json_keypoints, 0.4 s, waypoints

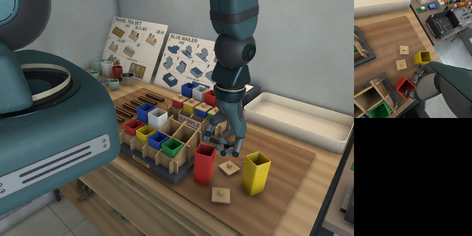R 411 -11 139, -26 54 -80, 34 -72 -60, 16, tips 16 38 124, 24 68 102, 4 69 109. Base. Camera 19 -326 498, 57 64 -51, 75 -67 0
{"arm": {"points": [442.6, -76.6, 235.0, 404.9, 1.4, 150.1, 417.1, -24.3, 128.6], "thumb": [15.6, 37.8, 124.1], "index": [23.5, 67.5, 101.8], "middle": [3.7, 69.5, 108.8]}, "base": [0.0, 0.0, 0.000]}

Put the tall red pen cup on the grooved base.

{"arm": {"points": [440.4, -72.2, 191.8, 402.6, 6.1, 107.1, 415.0, -20.1, 85.2], "index": [23.5, 67.8, 101.8], "middle": [3.7, 69.2, 108.8]}}
